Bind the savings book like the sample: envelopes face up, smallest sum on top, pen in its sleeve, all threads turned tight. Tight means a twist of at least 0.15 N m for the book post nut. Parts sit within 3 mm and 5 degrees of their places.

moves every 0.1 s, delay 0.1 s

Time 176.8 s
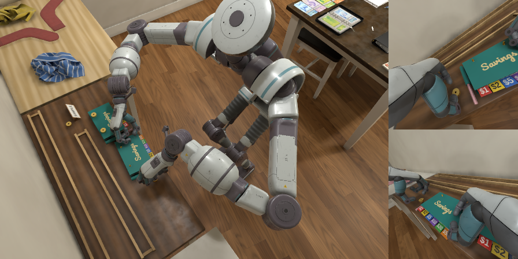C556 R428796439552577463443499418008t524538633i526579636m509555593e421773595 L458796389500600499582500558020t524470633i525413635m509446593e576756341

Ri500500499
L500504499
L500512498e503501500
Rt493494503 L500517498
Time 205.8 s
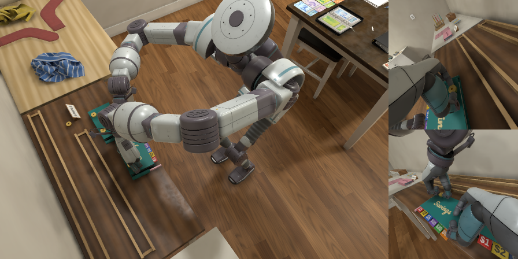C556 R428797439552577462443498418006t527540632i527577634m509554591e421772595 L433796404501600499444501583008t525463632i527424635m509446589e506691379

L500500498500559500500m500500496
L500501498500562501500m500500496
L500500498500563501500i502509496m500500496e549491466
L500501499501562501500m500500496e554494465
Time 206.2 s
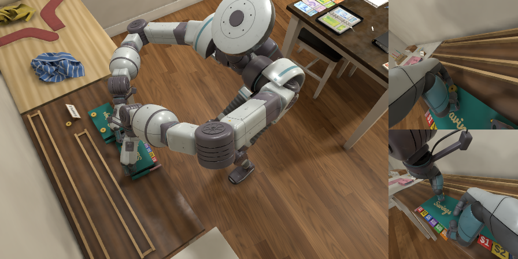C556 R428797439552577462443498418006t527540632i527577634m509554591e421772595 L432796402500600499521501598007t525463633i526424636m509446584e522691366

L500501499501561500500e556500465
L500501499501560500500m500499497e556503467
L500501499501554501500
L499500500502546501500e536504482
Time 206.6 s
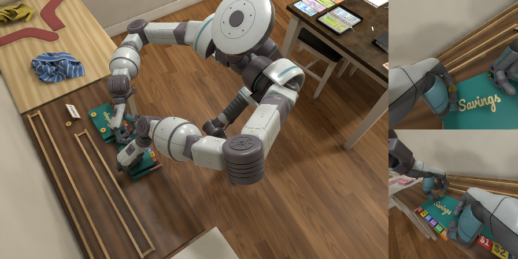C556 R428797439552577462443498418006t527540632i527577634m509554591e421772595 L432796402501600498586500550008t524462633i527424636m509445579e542691355

L499501500502541501500e525499490
L498501500502535501500
L499501500501529501500
L499501499501524500500e502491503
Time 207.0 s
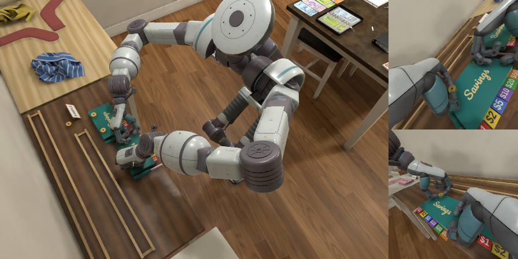C556 R428797439552577463443499418006t527539632i527577634m509554591e421773595 L432796402499600499600501499008t524463633i527424636m509445579e549689353

L498500499501522500500e503499499
L497500499501522500500e507521489
L498501500501523500500e511548479
L498501500501525500500e510564477
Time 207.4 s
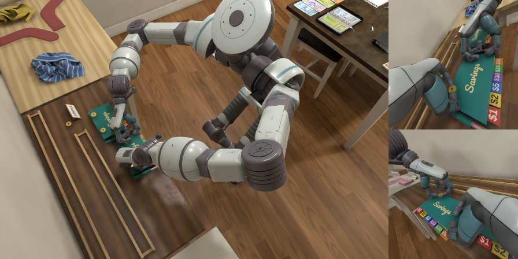C556 R428797439552577462443498418006t527540632i527577634m509554591e421773595 L431796402499600500595501468008t524463633i527424635m509445579e551696350

Re501502500 L498500499500528500500e507565481
L498500499500529500500
L498501500500529500500
L498501500500533500500e483532502
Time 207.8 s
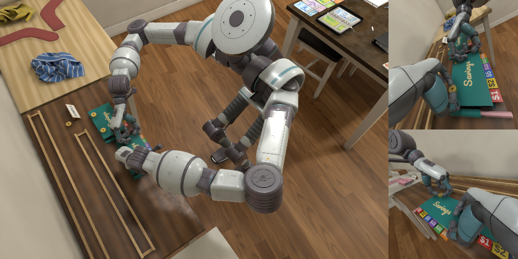C556 R428797439552577463443498418006t527540632i527577634m509554591e421773595 L431796402499600500576501435008t525463633i527424636m509445579e551718345

L498501499500540500500
L497501500500545499500e465526512
L497501500500551499500e454520519
L498501501499558499500
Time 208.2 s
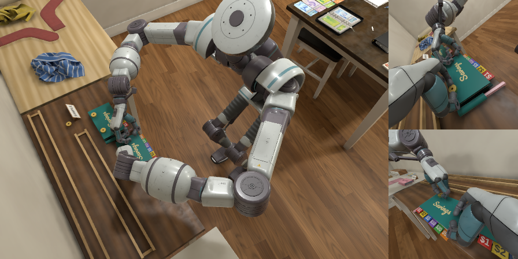C556 R428797439552577463443498418006t527540632i527577634m509554591e421773595 L431796403499600501530501405008t525463633i527424636m509445579e539728348

L498501501499562499500e440508533
L499502501498563499500e440497537
L499501500498561499500e445486538
L500501500497560499500
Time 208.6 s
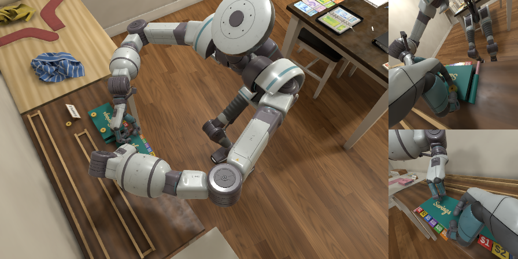C556 R428797439552577462443498418006t527540632i527577634m509554591e421773595 L431796404499600503449501414008t525462633i527424636m509445579e518729360

L500501500497561499500e460489533
L500501500496561499500e468484529
L500501500496552499500e476473524
L499501499497539499500e487473516
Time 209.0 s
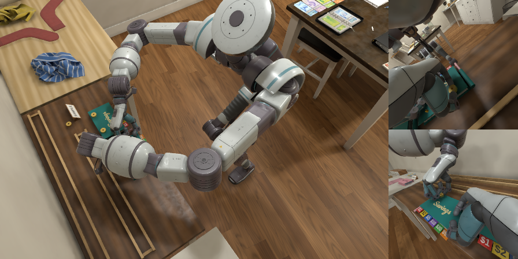C556 R428797439552577462443498418006t527540632i526578634m509554591e421773595 L432796404500600502402500479008t525462633i527424635m509445579e506724370

L499501498497523499500
hold
L498501499498502500500
hold
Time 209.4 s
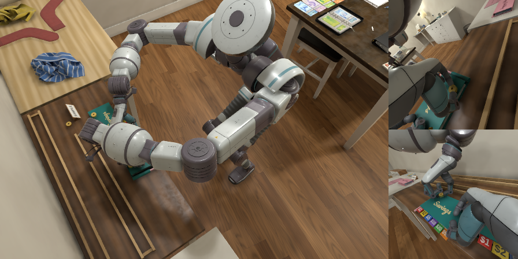C556 R428797439552577462443498418006t527540632i526578634m509554591e421773595 L432796404501600501400501507008t525463633i527424635m509445579e504720372

hold
L499500499t500494498m500499500
Lt500498499i500504499
L499500499t500501500i500499500m500501500
Lm500501500
L499500499
L499500499500498500500t500501500i500500499
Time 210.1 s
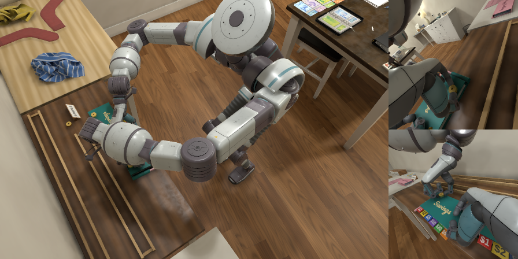C556 R428797439552577462443498418006t527540632i526577634m509554591e421773595 L432796404501600500400501506010t525464633i527422636m509445579e504719372

L499499499500488500500t500503500i500498500
L498499499500475500500t500507499i499493499m500500503e503494498
L498500499500458500500t500505500i499491499m500500507e509491493
L497499499500446500500t500502500i499495499m500502509e517494485
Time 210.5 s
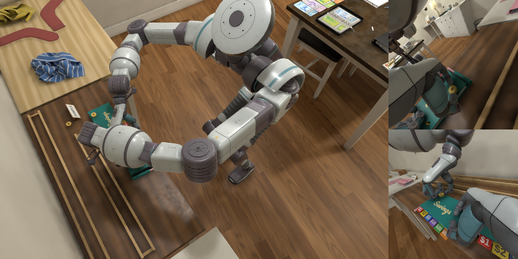C556 R428797439552577462443498418006t527540632i526577634m509554591e422772595 L431795404501600499403500475019t524470633i526416635m509445582e505718371

L498501498501440500500m500501509
L498500497502440501500t500499500i500501500m500500507
L498500497502439501500e546509463
L499500497502438501500e553499463
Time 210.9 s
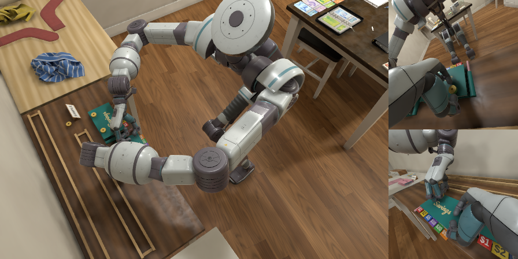C556 R428797439552577462443498418006t527540632i526577634m509554591e421773595 L431795403501600499453500412018t524469633i526415635m509446592e518720360

L499500497502437501500e557492465
L500500497501438502500e559484469
Re501502499 L501499497501443502500e553477477
Re501502500 L501499498502448502500e544469485
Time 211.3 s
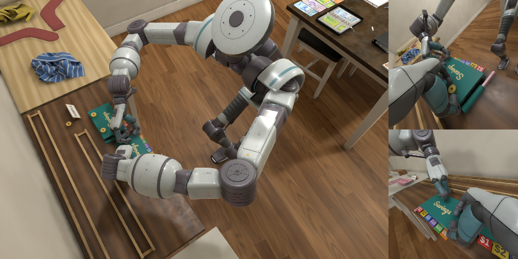C556 R428797439552577462443498418006t527540632i526577634m509554591e422773595 L431795402501600499534499406018t524469633i526415635m509446592e539714350

L501500498502454502500
L501500499501461502500e521458502
L501500500501467502500e510449511
L501500500500470501500
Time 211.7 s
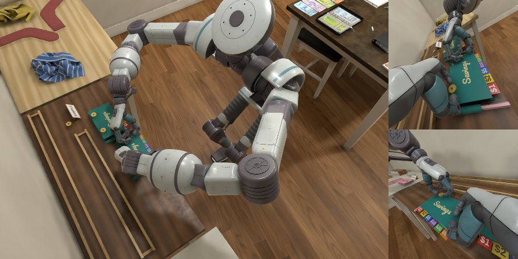C556 R428797439552577462443498418006t527540632i526577634m509554591e422773595 L431795402500600501579500439018t524469633i526415635m509446592e548697350

L501500500500473501500
L501500500500479501500
L500501499500485501500
L500501499499489500500e482459535
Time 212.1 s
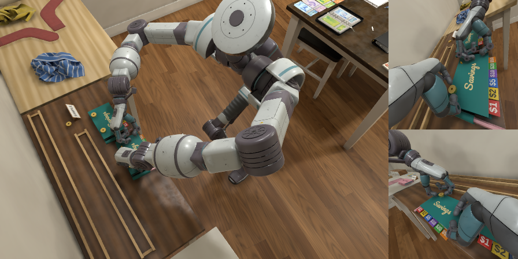C556 R428797439552577462443498418006t527540632i526577634m509554591e422773595 L431795402499600501594502466018t524469633i526415635m509446592e543674363

L501501499499490499500e487471527
L501500500499490499500e494484515
L501501499500490500500e497493507
L500500499500490500500
